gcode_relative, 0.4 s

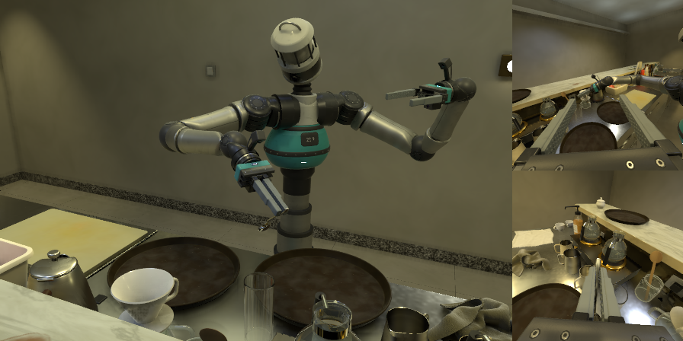R 554 -326 279, 90 14 -41, 16 -99 1, 7. L 393 100 470, 6 -100 -7, -100 -7 5, 80. Camera 1293 -671 629, -89 35 -31, 36 93 1

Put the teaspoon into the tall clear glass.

T1 G91 G1 X25.9 Y-28.4 Z6.3 A3.6 B-18.6 C-0.1 S0.0
